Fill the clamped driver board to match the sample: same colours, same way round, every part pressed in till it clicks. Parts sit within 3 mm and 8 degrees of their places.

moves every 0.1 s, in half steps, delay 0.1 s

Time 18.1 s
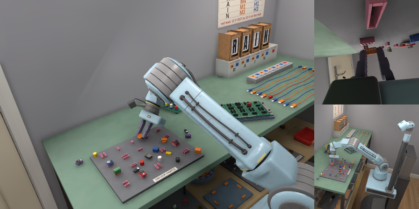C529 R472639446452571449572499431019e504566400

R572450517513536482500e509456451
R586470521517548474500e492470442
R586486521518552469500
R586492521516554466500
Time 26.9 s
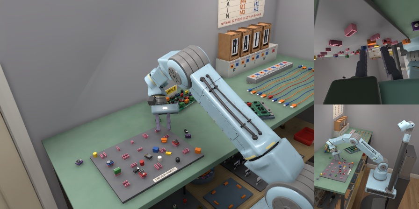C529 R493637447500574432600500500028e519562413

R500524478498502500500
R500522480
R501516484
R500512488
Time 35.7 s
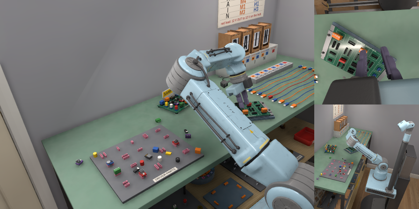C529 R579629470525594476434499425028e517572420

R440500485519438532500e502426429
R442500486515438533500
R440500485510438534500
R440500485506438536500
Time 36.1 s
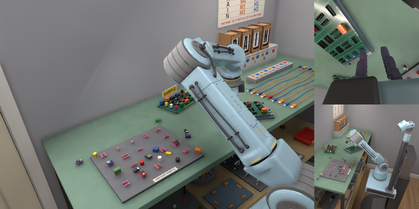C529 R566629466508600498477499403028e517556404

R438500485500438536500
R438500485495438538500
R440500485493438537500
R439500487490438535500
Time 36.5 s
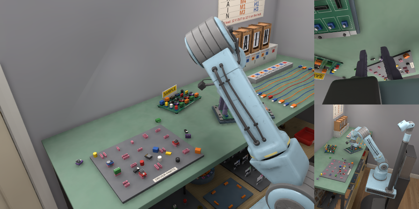C529 R552629463481598494524499403028e530543398

R439500487484438534500
R440502485478438533500e523516543
R442504486477438528500
R437508487473436526500
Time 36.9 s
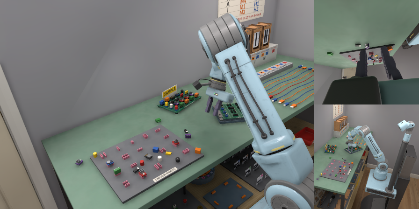C529 R539629459466588469566499425028e538543405

R440510485470438523500
R440516485468438519500
R440524485469440515500
R443536488470450511500
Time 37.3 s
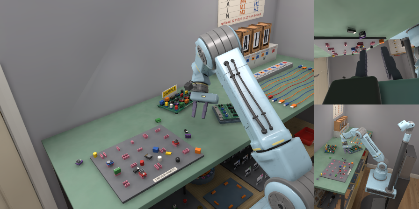C529 R527631456473574439591499459028e539551417

R453542490477462506500
R473538493487478502500
R489526496496490501500
R498514500
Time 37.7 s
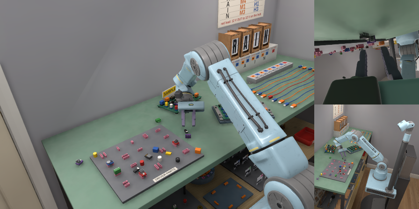C529 R517639454491561421599500488028e536563426

hold
hold
hold
hold
R500508488498502500500
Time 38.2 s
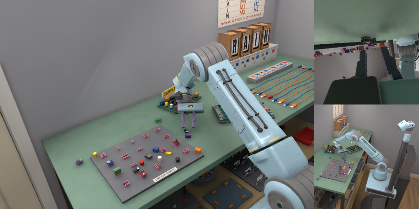C529 R517640454491561421599500489028e535565427

R498516477498504502500
R496518475
R498518475
R499514482
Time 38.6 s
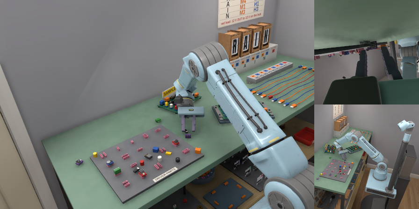C529 R516643450489560421599501487028e534564425

R498510486
R500508490
R501504494
hold
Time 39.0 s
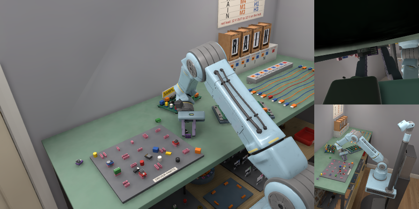C529 R516646447489560421599501487028e532563424

R502500500
R502500500500500500472
hold
hold
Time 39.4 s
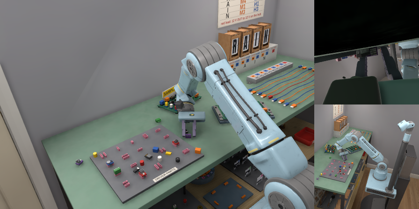C529 R516646446489560421599501487028e533563424

hold
hold
hold
hold
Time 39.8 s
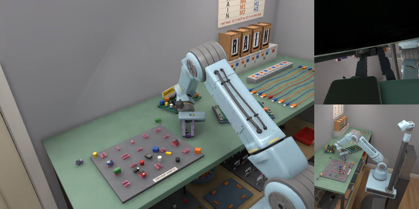C529 R517646446489560421599501487021e533563424

hold
R500486500
R500472502504498499500
R507464509518484499500e493470468
R515466517535468498500
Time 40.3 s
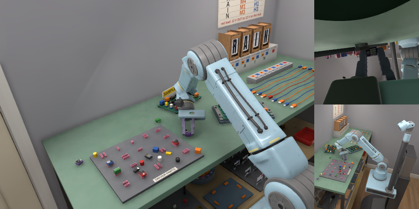C529 R517643447490561422599500488020e533561423

R521474522547456500500
R524484526552452505500
R523490528553450509500
R523492528554450514500
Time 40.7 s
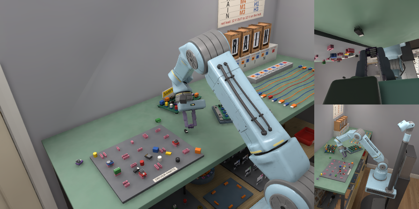C529 R520637451508583444598502517020e532552412

R523496530553450519500
R523498530550452525500
R523500528548452529500
R524502526545452532500
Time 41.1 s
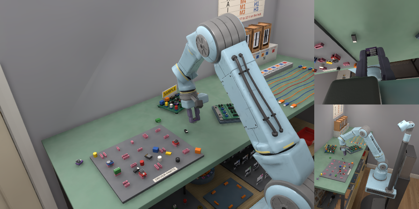C529 R525636458508598484585502553020e538540400

R520502524537458533500
R519502522529464529500
R517504519525468529500
R515506517520470528500
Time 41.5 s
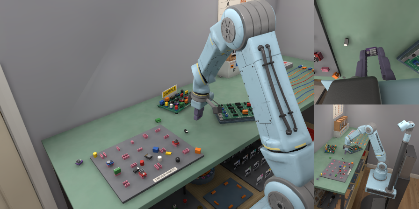C529 R530637463485598511563501578020e552533397

R516506515516472527500
R514508515514474527500
R514512515514474527500
R514520515513472529500
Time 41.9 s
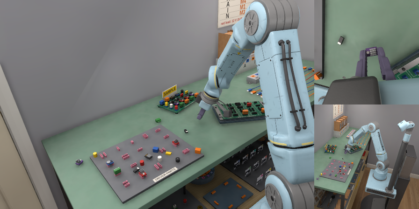C529 R532638466465592517547501588020e567534401

R512528514511472530500
R510528510506480523500
R503528505502492511500
R500524502
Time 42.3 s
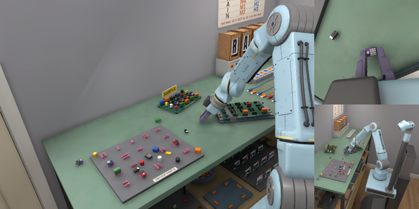C529 R535643469443580516527500596020e584540411

R500518500
hold
R502506500500500500500
hold
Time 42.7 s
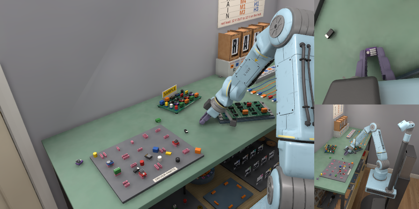C529 R535646470441579516526500597020e587542413

hold
R500506500498500498510
R500506500498500498505
hold
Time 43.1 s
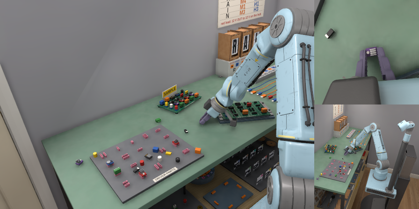C529 R535646470441579516526500597021e587542413

R500504500
R500502498
R500498498
R499490496
R498476498500502500500
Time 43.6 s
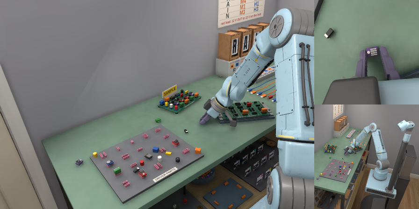C529 R535646470442580516526500597026e586542413

R500470500498510498500
R500476500496530489500
R500484500493546483500
R498488500491548482500
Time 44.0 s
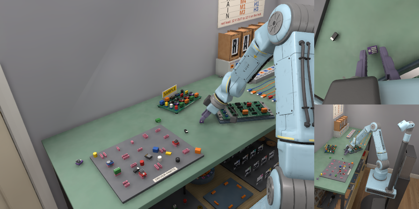C529 R535641469444581518532501595026e582538408

R500492502491544484500
R500492502490542486500
R500492500488542486500
R500492502488542488500
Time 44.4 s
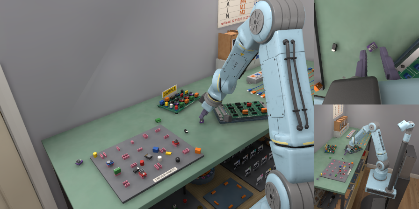C529 R535639469463588528562501578026e567533401

R498492502488542488500
R500494502486544489500
R497494504481550491500
R497492506479556490500
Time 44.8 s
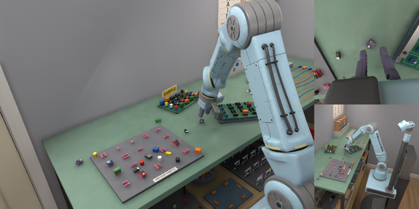C529 R535637469483594528586501551026e552533396

R497494508475560492500
R496496510472564495500e430536516
R496500510472564497500
R494502509476558500500
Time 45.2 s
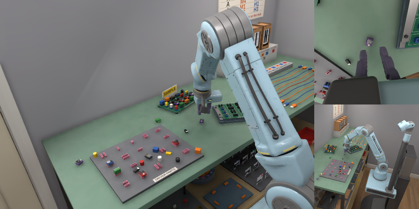C529 R535636471497599517599501514026e537539396

R497504508484542501500
R497504506489524502500
R497502504493512503500
hold
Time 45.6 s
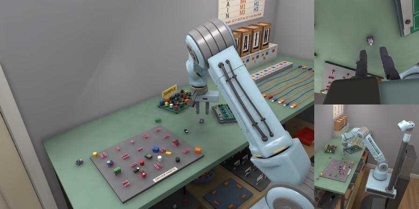C529 R533636473500600501597500475026e531544401

hold
hold
R502516500
R502530500
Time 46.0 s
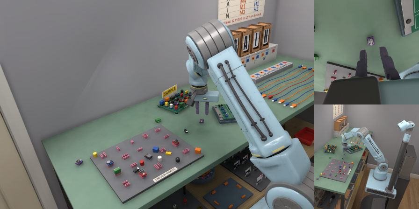C529 R533637473500600500596500473026e531545402

R500534500
R500532500
R500524500
R500518500
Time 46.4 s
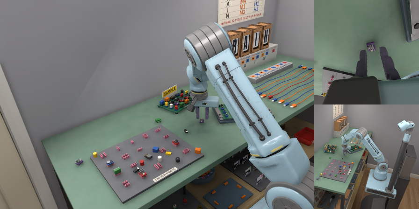C529 R534643473500600499596500474026e530547405

R502510498
R504506499
hold
R502502500
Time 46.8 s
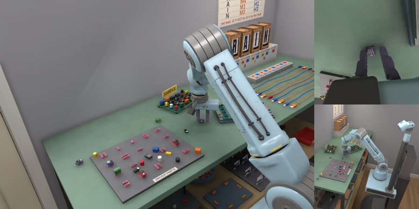C529 R534646473500600500596500474026e529548406

R500502500500498500474
R500500500
hold
hold
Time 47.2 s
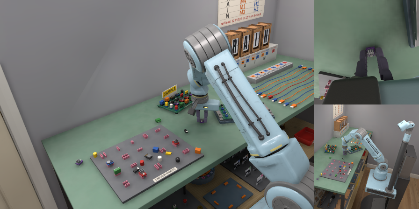C529 R534646473500600500597500474016e529548406

hold
hold
hold
hold
R500488500
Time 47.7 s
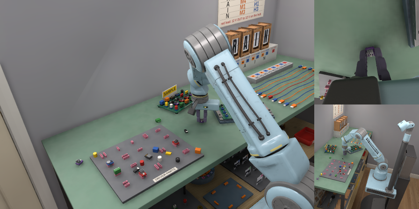C529 R534646473500600500597500474015e530548406

R502470500
R514448502500494500500
R531434507500488500500
R560440515500482500500
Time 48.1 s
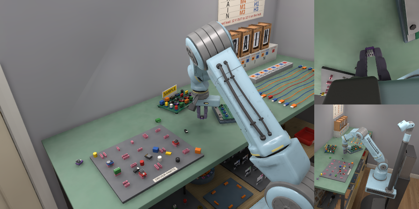C529 R535640473500600500597500476015e532545404

R586458519500476500500
R599482523500474500500
R599500523500476498500
R594512522500478498500
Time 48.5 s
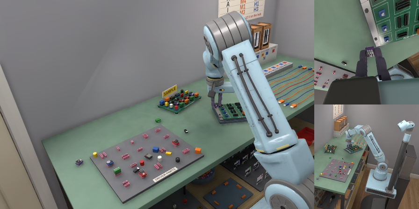C529 R552630477499600500600500493015e543541405

R580520518500482500500
R549526511500490500500e516514525
R520524503
R502514500
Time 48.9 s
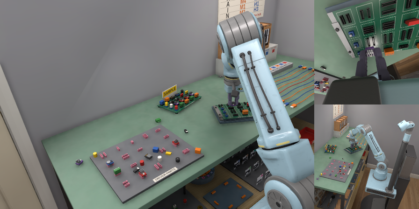C529 R569634481500600500600500506015e551544412

hold
hold
hold
R500510500
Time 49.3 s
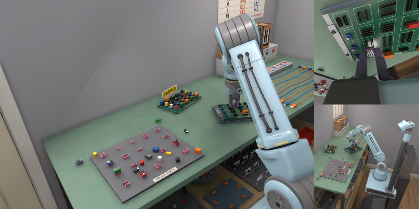C529 R569636481500600500600500506015e550544413

R498518502
R498518502498500500500
R500512500
R502510500
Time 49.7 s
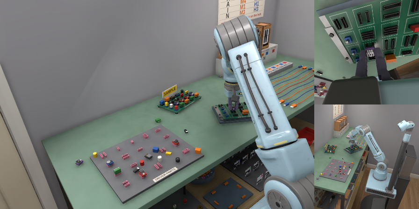C529 R569639481500600499600500506015e550546414

R500512500
R500514500
R500516500
hold
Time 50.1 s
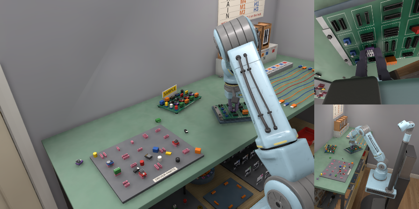C529 R569641482500600500600500506015e550546415

hold
hold
R498506500
R498498500
hold
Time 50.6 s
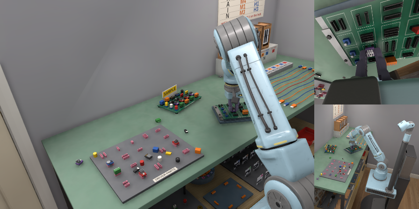C529 R569641481500600499600500506015e550546415

hold
R500496500500500500510
R500496500500500502505
R500498500
R500500500500500500500
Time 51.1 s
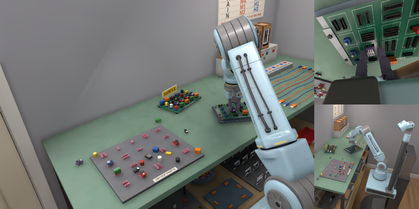C529 R569640481500600499600500506025e550546415

hold
R498500500
R498498500
R498486500
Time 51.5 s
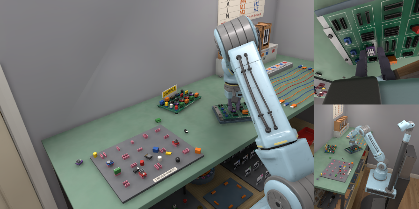C529 R569640481500600499600500506021e550546415

R495472495500500500504
R478458474500504500500
R458454448500508500500
R440466423500512500500
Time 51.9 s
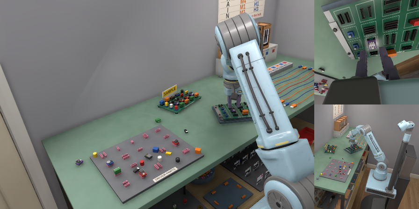C529 R568636480500600499600500506025e550543410

R428482410500518500500
R423492405500520500500
R423498403500520500500
R425502404500520500500e487472421
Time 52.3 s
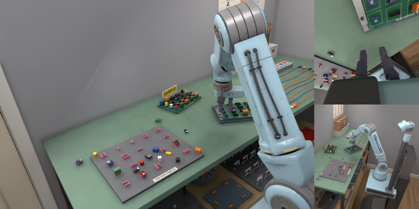C529 R552630460500600500600500493025e546533392

R422502403500520500500e491476423
R423504403498520502500e498480429
R425508406498518502500
R430514413500516500500
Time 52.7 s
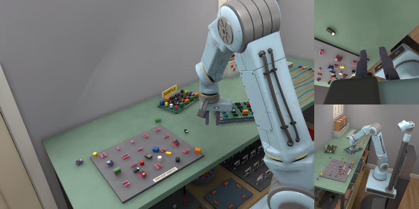C529 R536630439500600500597500478025e544528375

R442520427500512500500
R464522453500508500500
R480522476
R493514493
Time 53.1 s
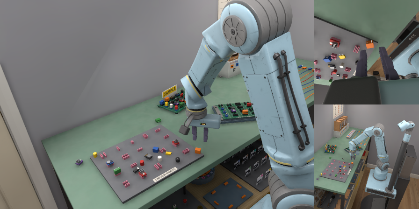C529 R524634423500600501595500468025e544526367

hold
hold
R500500500
R500502500
R500514498502500500500
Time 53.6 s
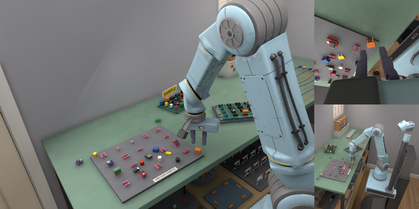C529 R523636422500600500595500468025e542527367

R498526498506500501500
R498530500
R500528500
R500524500
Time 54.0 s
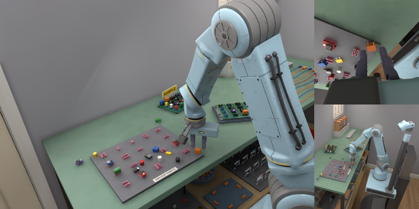C529 R523640422500600503595501468025e540528369

R502518500
R502512500
R504506499
hold
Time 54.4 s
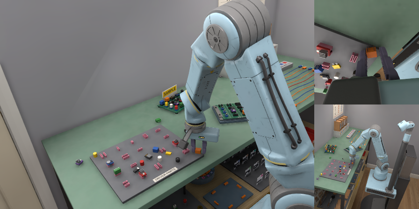C529 R523645422500600503595501468025e537530371

hold
R500500500500498500475
hold
hold
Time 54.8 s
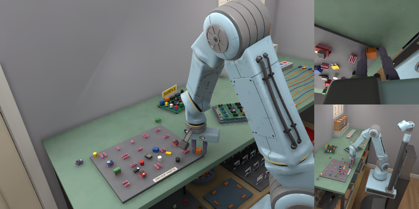C529 R523645422500600503595501469024e537529371

hold
hold
hold
hold
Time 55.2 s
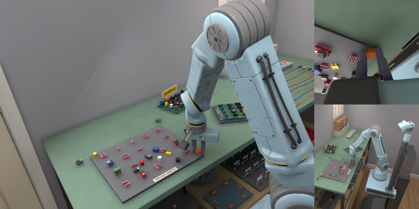C529 R523645422500600503595501469018e537529371

hold
R500486500
R504470503500506500500
R520462512500526500500
R536464525498546500500
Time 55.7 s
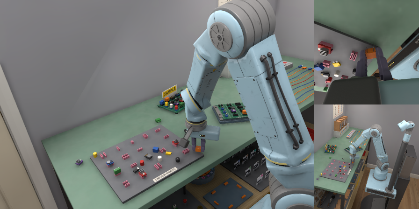C529 R524642422500600503594501467017e539528369

R553476534498562502500
R561490537498570502500
R562502539496572501500
R561512537498572502500
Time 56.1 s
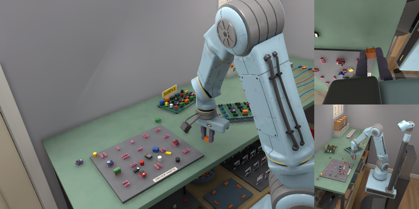C529 R534636429500600502572501430017e542528370

R551528531498566500500e462524542
R539540523498554500500e457530547
R520542514500532500500e468526541
R508534503
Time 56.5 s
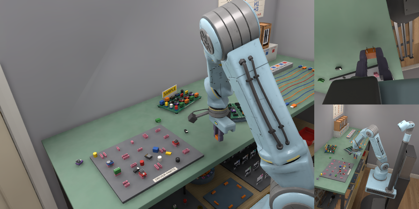C529 R545642436500600499530499405017e534533379

R500522500
R498512500
hold
R500502500
